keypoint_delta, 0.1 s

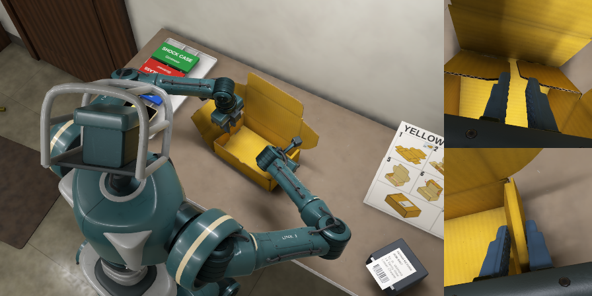R 166 1316 775, 36 83 43, 75 2 -66, 19. L -22 1289 906, 6 100 6, 65 -9 75, 20. Base. Camera 1366, -3 84 54, 100 4 0

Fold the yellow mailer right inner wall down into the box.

R501505501508502492500500499 L496482506504501496498500489 B500500500
